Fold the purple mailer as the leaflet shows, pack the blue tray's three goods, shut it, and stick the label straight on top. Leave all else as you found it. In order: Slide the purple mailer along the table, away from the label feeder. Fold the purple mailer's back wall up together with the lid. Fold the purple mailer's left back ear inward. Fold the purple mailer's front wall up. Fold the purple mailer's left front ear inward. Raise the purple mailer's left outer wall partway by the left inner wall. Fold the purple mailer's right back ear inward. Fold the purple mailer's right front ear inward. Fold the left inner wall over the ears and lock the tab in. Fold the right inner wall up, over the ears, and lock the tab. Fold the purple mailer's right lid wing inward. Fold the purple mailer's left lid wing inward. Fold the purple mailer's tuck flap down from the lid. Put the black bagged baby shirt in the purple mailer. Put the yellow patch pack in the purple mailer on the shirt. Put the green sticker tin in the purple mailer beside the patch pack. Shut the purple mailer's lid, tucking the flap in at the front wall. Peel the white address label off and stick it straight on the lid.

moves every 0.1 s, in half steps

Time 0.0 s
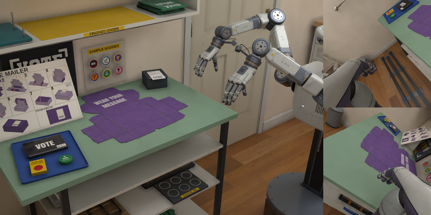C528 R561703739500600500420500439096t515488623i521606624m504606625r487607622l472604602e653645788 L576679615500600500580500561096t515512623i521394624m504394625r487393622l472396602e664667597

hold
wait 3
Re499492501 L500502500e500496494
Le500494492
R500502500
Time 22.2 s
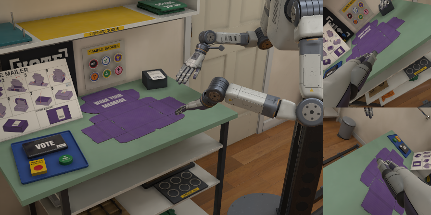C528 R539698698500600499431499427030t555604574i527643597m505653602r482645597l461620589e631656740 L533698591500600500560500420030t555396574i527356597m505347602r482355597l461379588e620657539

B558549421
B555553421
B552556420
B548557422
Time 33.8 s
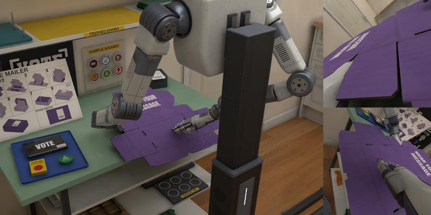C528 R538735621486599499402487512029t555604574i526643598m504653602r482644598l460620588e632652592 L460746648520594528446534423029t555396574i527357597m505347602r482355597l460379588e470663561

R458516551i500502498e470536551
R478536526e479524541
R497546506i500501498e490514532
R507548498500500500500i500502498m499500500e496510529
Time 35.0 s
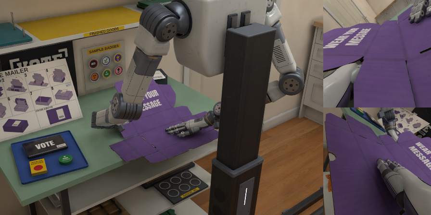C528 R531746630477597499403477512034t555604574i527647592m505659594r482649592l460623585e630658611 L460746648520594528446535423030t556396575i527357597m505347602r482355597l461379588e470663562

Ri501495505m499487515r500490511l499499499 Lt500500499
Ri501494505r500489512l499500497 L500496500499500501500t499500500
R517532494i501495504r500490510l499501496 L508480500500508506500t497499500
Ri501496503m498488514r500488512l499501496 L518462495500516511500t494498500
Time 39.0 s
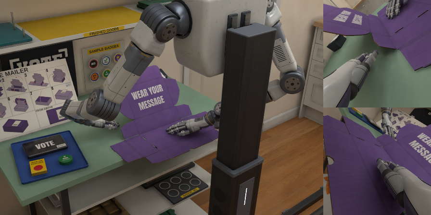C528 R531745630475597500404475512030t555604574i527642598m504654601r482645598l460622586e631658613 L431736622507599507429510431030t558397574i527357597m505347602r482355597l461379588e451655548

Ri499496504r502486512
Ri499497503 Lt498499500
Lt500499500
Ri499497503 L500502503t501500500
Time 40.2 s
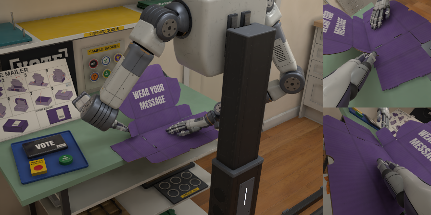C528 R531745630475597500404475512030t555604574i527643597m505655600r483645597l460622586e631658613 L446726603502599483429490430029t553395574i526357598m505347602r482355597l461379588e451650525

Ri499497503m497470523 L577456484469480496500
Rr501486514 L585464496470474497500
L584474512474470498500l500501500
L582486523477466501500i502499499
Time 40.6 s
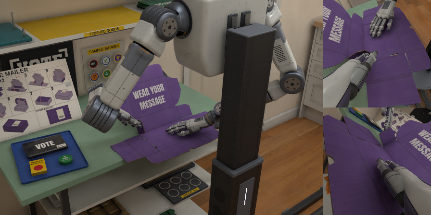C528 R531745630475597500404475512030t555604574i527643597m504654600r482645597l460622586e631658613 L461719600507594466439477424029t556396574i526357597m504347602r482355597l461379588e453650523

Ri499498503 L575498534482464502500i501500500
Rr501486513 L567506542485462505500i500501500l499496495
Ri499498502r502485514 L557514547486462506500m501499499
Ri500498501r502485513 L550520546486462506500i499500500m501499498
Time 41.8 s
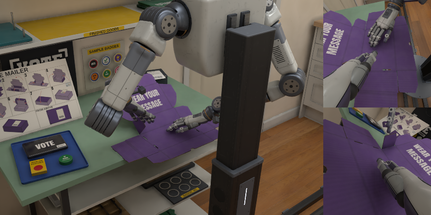C528 R530740631479598498403480511023t555604574i526641599m504642613r483633609l460622586e629657605 L480709593513592464456472415029t556396574i527356597m504347602r482355597l461380588e458647511

R508454494492502482500i500502498m498486509r501497502e486492444 L584532420524482506500
R511438491485504472500m499495503r499509493e487494452 L584542420527482506500
R510436493480506465500i500501499m501507496r499512490e482502475 L584544423527482506500
R505448494477508463500m502521484e481512509 L585544426527482506500
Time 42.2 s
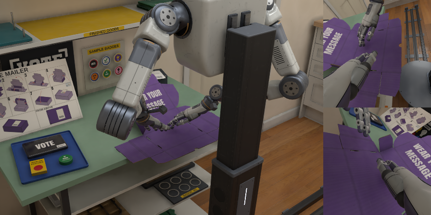C528 R532729629494599490401496514018t556604574i526643597m502631621r483637605l460622586e627656597 L497716578512598482468487406029t556396574i527356597m504347602r482355597l461380588e472636490

R500460494477508463500m502521483r499507492e473520527 L592546432524482506500
R496466496476508464500e469526542 L598546443520484505500
R493468496476506467500m501507493e462528547 L606548456513486504500
R491470498476506467500e460528558 L608546468504486504500
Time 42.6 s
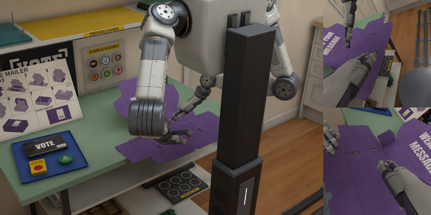C528 R533721627517595474404522518029t555604574i527643597m504652604r483644598l460622586e622661604 L516725567510599498479500402029t556396574i527356597m504347602r482355597l461380588e495629479

R489472498474508466500e453528560 L587536482500490503500
R489474500474508466500e449526567 L546518494
R487488502479506470500e452520559
R486510503483504477500e461512548 L497502500
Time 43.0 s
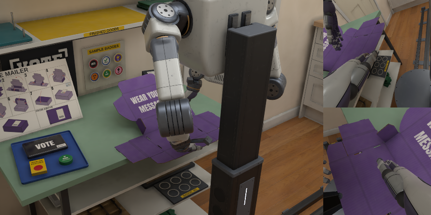C528 R532716627536583458413546518029t555604574i527643597m505653602r482644597l460622586e612666616 L528730565508600498484500401029t556396574i527356597m504347602r482355597l461380588e510629480

R493532499489502485500e479506532
R504546496
R517548494
R525544490
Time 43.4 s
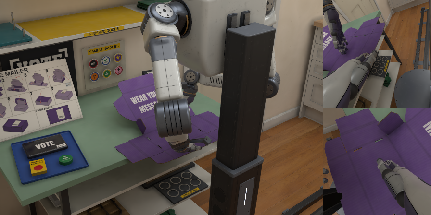C528 R531722626541578454417553516030t555604574i527643597m505653602r482644597l460622586e610666620 L527730565509600498484500401029t556396574i527356597m504347602r482355597l461380588e510629480

R525536490m498499501
R518530492r498499502
R510522495m495497505r497496506
Rm495494508r496495507
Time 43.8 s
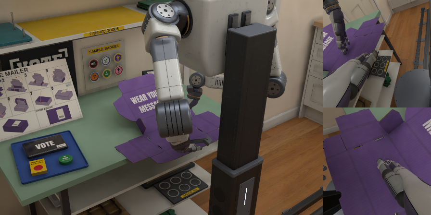C528 R534725625535583456414547518032t555604574i527643597m509658596r485649592l460622586e615665618 L528730564509600498484500401029t556396574i527356597m504347602r482355597l461380588e510629480

Rm494495507r495495506
Rm493492509
Rm493492509r494495506
Rm492491510r494494507 L496500502
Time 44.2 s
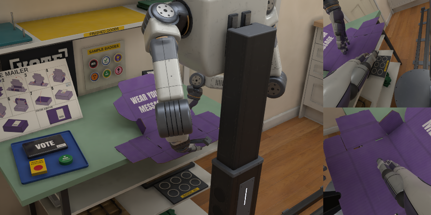C528 R533725625535583457413546518032t555604574i527643597m507657597r484648594l460622586e615665618 L528730564509600498484500401029t556396574i527356597m504347602r482355597l461380588e510629480

Rm492492509r495492508
Rm492491510r495492508 L496500502
Rm492490510r495492508
Rm492490511
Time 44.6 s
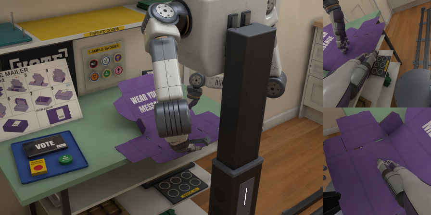C528 R533725625534583457413545518031t555604574i527643597m506656598r483647595l460622586e615665618 L527730564509600498484500401029t556396574i527356597m504347602r482355597l461380588e509629480

Rm492490511
Rr496493508 L504502501503498500500
Rm492489511r496492508 L529518504511494500500
Rr496492509 L554538506520490499500
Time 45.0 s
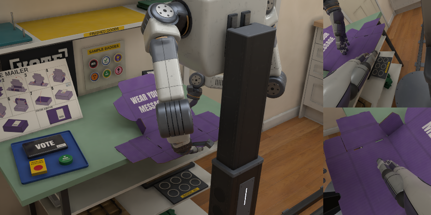C528 R533725626534584457413545518030t555604574i527643597m505655600r482646596l460622586e615665618 L531732565509600504486505401029t556396574i527356597m504347602r482355597l461380588e511629480

Rm492489511r496491509 L565552509524488500500
Rm492488511 L557560509521488501500
Rm492488512 L534574507514494499500
Rm492487512r497491509 L509578508506498500500
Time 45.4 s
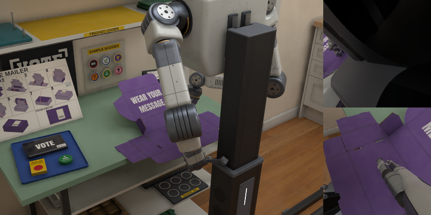C528 R532725626534584457412545518030t555604574i527643597m505655600r482645597l460622586e615665618 L540746567508598517492518402029t556396574i527356597m504347602r482355597l461380588e516637487

L487552518
Rm492487512 L479518529
L473500535
L475494536
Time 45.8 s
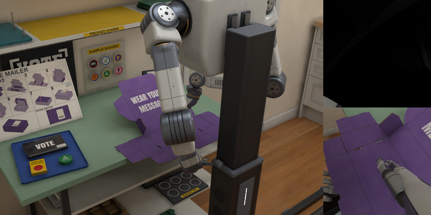C528 R532725626534584457412545518030t555604574i527643597m505654601r482645597l460622586e615665618 L537750571508598517493517402029t556396574i527357597m504347602r482355597l461380588e513643492

Rm492487512 L480476533
Rr498492509 L488454527497500500500
L490436520494502500500
Rm492487513 L487428520490504502500
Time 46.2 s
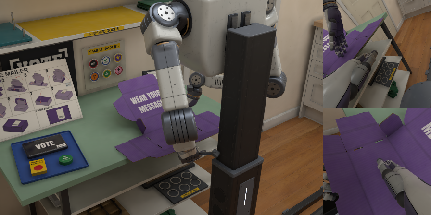C528 R532724626534584457412544518030t555604574i527643597m504654601r481645598l460622586e615665618 L534741576508599514492514401029t556396574i527357597m504347602r483358600l461380588e514640490

Rr498492508 L481430523487504502500r499497496
Rm492486513r498493507 L477434531487504502500r499496496
Rm492487512 L472442537489502500500r499495495e526492502
Rr499493507 L467452545490502502500r499496496l499496495e525504512
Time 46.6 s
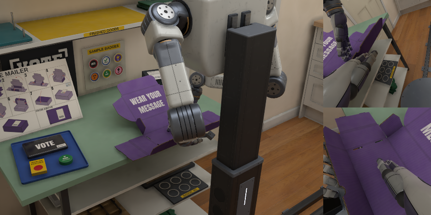C528 R532724626533584457412544518030t555604574i527643597m505654602r482644598l460622586e615665618 L530731579508600505489506401029t556396574i527357597m504347602r483357600l461381590e519636488

Rm492486512r499493506 L463464553492500503500r498494493l499495493e516518521
Rr499493506 L459476557493500505500r497493491e507530528
Rm492486513 L459490557493498502500r496494492l498495493e500540535
Rr499493507 L461504551493498502500r495495493l499497496e496542540
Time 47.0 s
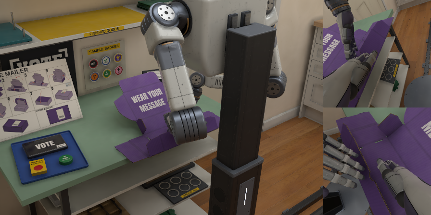C528 R532725626534584457412544518030t555604574i527643597m504653602r482644598l460622586e615665618 L523726589507600498489498401029t555396574i527357597m504347602r485355597l460378587e520642493

Rr499492507 L468514541494498500500r495498496l500501500e494536536
L478514526r494496495
Rr500492508 L504500493503498500500r494498497
Rr500491508 L527488465506498500500r493498497l499497496
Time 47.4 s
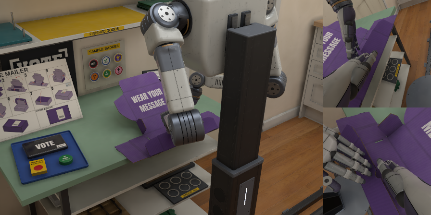C528 R532725626534584457412545518030t555604574i527643597m504653602r482644598l460622586e615665618 L521727591507600498489499401029t555396574i527356597m504347602r483353594l461381590e519645496

Rr500492508 L540492442508500500500r492499497l499496495
Rm492486513r500492508 L537506430507502501500r495499498
L504516425499506504500r497502502
L468518425488510508500r499503504
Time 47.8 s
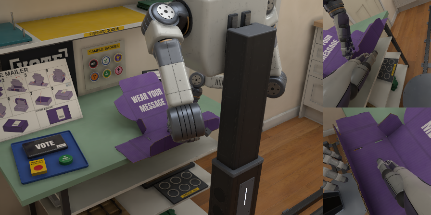C528 R532725626534584457412544518030t555604574i527643597m505653602r483644598l460622586e615665618 L526728579505600502487502401029t556396574i527357597m504347602r478352592l461380589e518635487

L445516427482512511500r500503504
Rm492486512r499493508 L445514433481512512500r503501503
L466508458488508508500r504501502
Rr499494506 L486504482494504503500
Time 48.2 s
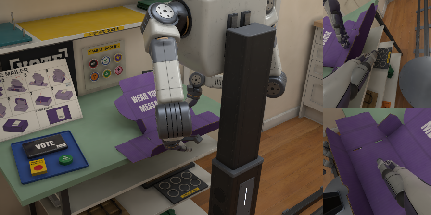C528 R532725626534584457412544518029t555604574i527643597m505653603r483643600l460622586e615665618 L516731565498600491480490403029t555396574i527357597m504347602r480354597l461380588e510631482

Rr499495505 L499500499
Rm492487512
Rr499495505
Rr499496505
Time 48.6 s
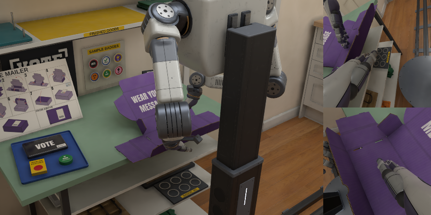C528 R532725626534584457412545518030t555604574i527643597m505653602r483644599l460622586e615665618 L516731565498599490479490403029t555396574i527357597m504347602r482356598l461380588e509631482

Rm491487512
Rr499496504 L500500503
hold
hold
Rr498497502
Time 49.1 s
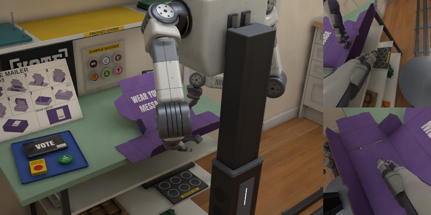C528 R532725626534584457412544518030t555604574i527643597m505653602r483642601l460622586e615665618 L516731565498599490479490403029t555396574i527357597m504347602r482356598l461380588e510631482

R515522495r498498501
Rr498498500
L480498490496504502500
Rr498498500 L445492471490508502500
L413486458487512502500e406478481
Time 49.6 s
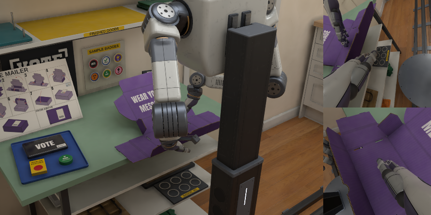C528 R533725626534584457412545518030t555604574i527643597m504654601r482644597l460622586e615665618 L512730562497599487477487404029t556396574i527357597m504347602r482356598l461380588e504630480

Rr499496503 L402482456486514503500
L408480476489516503500
Rm492486513 L420476508492518503500
Rr499498503 L431474540493518502500
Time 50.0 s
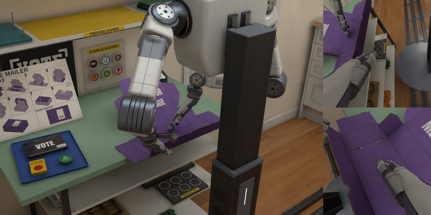C528 R533725625534584457412545518030t555604574i527643597m504654601r482643597l460622586e615665618 L493726557493598481466479408029t556396574i527357597m504347602r482356598l461380588e483626479

Rm492485513 L442472561493520502500
Rr499497504 L452474573492524503500
Rr498498503 L465476577493530505500r499499499
Rr498497503 L476480576492534506500r499498498
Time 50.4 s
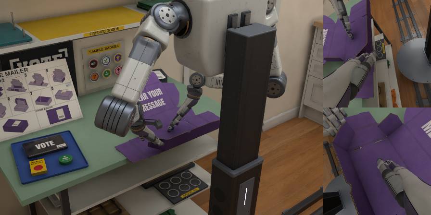C528 R533725626534584457412545518030t555604574i527643597m504654601r483643598l460622586e615665618 L484721568488597477454474415029t556396574i527357597m504347602r483356598l461380588e468633489

Rm492485513r499497504 L489482574490534507500m500499499r500499499
L503486568491534510500
L515488560492532514500m499498497
Rm492485513r498499502 L526490551492532517500
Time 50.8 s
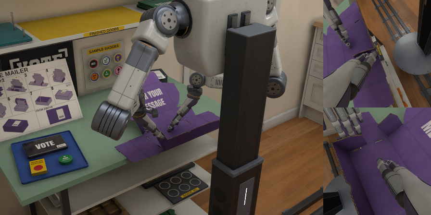C528 R533725626534584457412544518029t555604574i527643597m504653602r483643599l460622586e615665618 L482717582476594476437466430029t555396574i527357597m505348603r482355597l461380588e465645503

Rr498500501 L536492544494530519500
Rr498500500 L542498534495528520500i501498498m500500501e533546547
Rr498502498 L545502525497528519500i501498497m500500501
Rm492485514r498500500 L523502510498514509500
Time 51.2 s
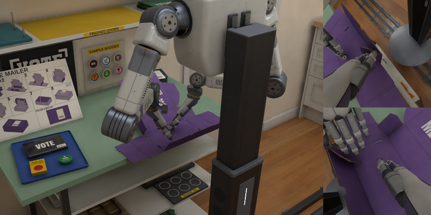C528 R533725626533584457412544518029t555604574i527643597m504653602r483643600l460622586e615665618 L489716590458588479430454446030t555396574i526357598m504346601r482355597l461379588e470654513

Rr498501499 L483500492501492493500i501498497
Rm492485514r498500499 L454488482504476484500
Rr498500499 L450468487505474483500i501500500
L460458493506480481500
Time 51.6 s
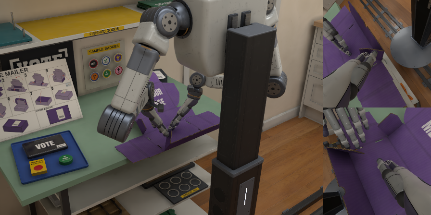C528 R533725626534584457412545518030t555604574i527643597m504654602r483644599l460622586e615665618 L486714588463590478431457442030t555396574i527355595m504346602r482355597l461379588e466649508

L467458494512488481500i500501501
Rr498501497 L471476487517492478500
Rr498502497 L474504478523492475500
Rr498502496 L472526471524490473500i500500501e475428447
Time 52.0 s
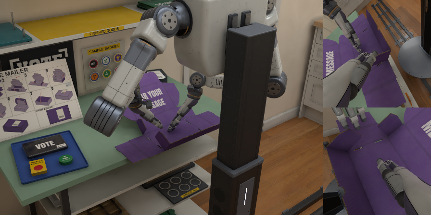C528 R533725626533584457412544518030t555604574i527643597m504653602r482643600l460622586e615665618 L480708585481597486431477431030t555396574i527356596m504346602r482355597l461379588e458638499

Rm493485513r498502496 L472532469526490472500e476432459
Rr498503494 L473532470526492472500e472438471
Rr498504493 L476532473526490472500
Rr498504492 L482536470526486475500
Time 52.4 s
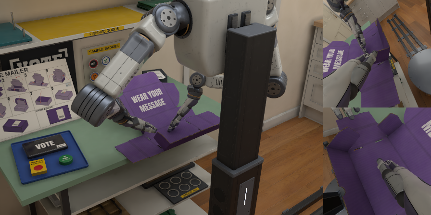C528 R533725626533584457412545518030t555604574i527643597m504654601r482644599l460622586e615665618 L475715580501600504434503425030t555396574i527356597m504346602r482355597l461379588e453625493

R511522497492500479500r498505491 L491542459526482480500i500500499
Rr498504491 L506546449525478488500
Rm492485514r500500499 L521548438522472493500i500500499
Rr502495507 L534550431520468499500
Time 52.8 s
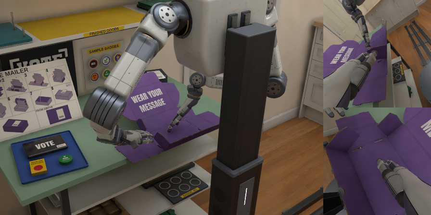C528 R533725626533584457412545519030t555604574i527643597m505653602r480649590l460622586e615665618 L476723570509597522448523418030t555396574i527357596m504346602r482355597l461379588e467626485

Rr502496507 L539552428517466502500
Rr501498505 L542552430516464506500
L542552433516464506500
Rm491484514 L535540448512472505500
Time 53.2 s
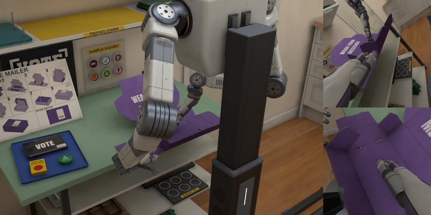C528 R533725626533584456413545519030t555604574i527643597m505654601r482646597l460622586e615665618 L484734556499594534469533411030t555396574i527357596m504346602r482355597l461379588e502631481

Rm491484514 L517522475
hold
Rm491483515 L494502503
hold
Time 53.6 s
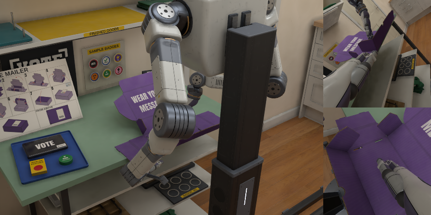C528 R533725626533584457413545519030t555604574i527643597m505653602r482645597l460622586e615665618 L487736552496593537474534410030t556396574i527357596m504346602r482355597l461379588e510632482

Rr500499500
hold
Rr500500499 L491490510496500499500
Rm490483514r501500500 L477470522491502498500e451476479
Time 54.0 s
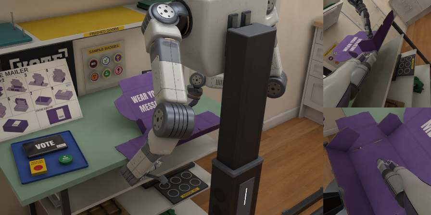C528 R533725626533584457412545519030t555604574i527643597m505654602r482645597l460622586e615665618 L486736553496593536474533410030t556396574i527357596m504346602r482355597l461379588e509632482

Rr501499501 L457464544484506496500
L436478566480508495500
Rm490483515 L423492584479508494500
Rr500499502 L420496590479508494500e308498549
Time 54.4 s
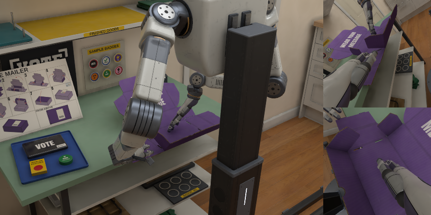C528 R533725625533584457412545519030t555604574i527643597m504653602r483644597l460622586e615665618 L475731564501597524470523407030t556396574i527357596m504346602r482355597l461379588e484629481

Rr500499502 L428504578480506495500e327496564
L443520556483504495500e385506563
R514522497r499501500 L465536535489502498500
Rr499501499 L487546518
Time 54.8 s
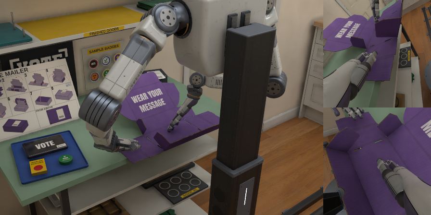C528 R533725626533584457412544519029t555604574i527643597m504653602r483644599l460622586e615665618 L464734575504599512467513406030t556396574i527357596m504346602r482355597l461379588e458631493

R510514498 L499550504
R499500501r499501498 L500550497
R493494505 L500538497
R497498503r500501499 L500522497m500501501
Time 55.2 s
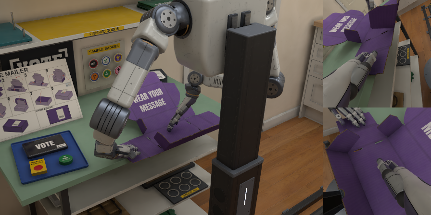C528 R531723626536582456414548518027t555604574i527643597m501649607r482645597l460622586e612666619 L463743576504599513467514407032t556396574i527355594m504342597r483353595l461379588e465639496

R504504501m494488510 Lm500503504r500502503
Rm495488510r500499501 Li499501502m500504505
Rm496489509r500499501 Lm500505506r500504504
R503510500m496493506 L499510499i499502503m500506507r500504505
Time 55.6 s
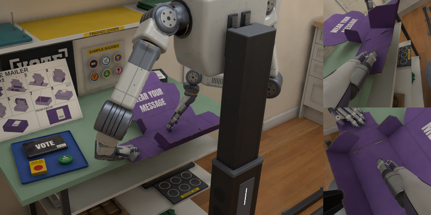C528 R531722626538581455415549517027t555604574i527643597m500647608r482645597l460622586e611666620 L463744576504599515467515407033t556396574i527354594m504342596r483352595l461379588e467640496

R490510502m497494505 L486510498i499504505m500507508
R476510502m497495504e466508523 L470510497492498500500r499504504
R465512503495498490500m498498501e459508539 L457510499i499504505m500507508r499503502
R461512505m498501498e456508536 L453512498i499505505m499507509
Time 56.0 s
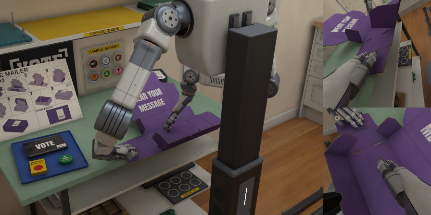C528 R527722627538581455415549517024t555604574i527643597m501642613r482645598l460622586e608667623 L460743577505599515467515407032t555396574i528355595m506343597r483354596l461379588e466640497

R472512504m499503497 L464512497m498508509r498504504
Rm499506495 Li498505506m497509510r498502503
Rm499508493 Lm497511512l500501500
Rm499509492 Lm496510511r499503504
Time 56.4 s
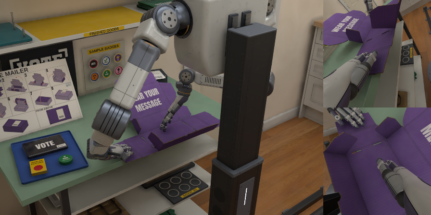C528 R523722627538581455415550517024t555604574i527643597m503643612r482645597l460622586e605667625 L456743577505599515467516407031t555396574i528356596m506344598r482354596l461379588e465641498

Rm499509492 Lm497510511r499505505l499498497
R501508499m499506495 Li498504505m497511512l499496495
R508502497m498504496 Lr500504505
R513488498m498505494 Li498503503m497512512r500505505
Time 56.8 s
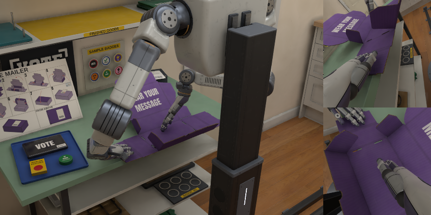C528 R525722627540580454416551516029t555604574i527643597m504652604r482645597l460622586e605667625 L456743577505599516467516407031t555396574i527356597m505344599r482355597l460380589e465641498

R508468500m498504494 Li498504504m497513513r500504505
R508460500m500501498 Lm496513513
R518474498500502497500m502499501 Lm496513513
R522500496 Li498504504m496513513
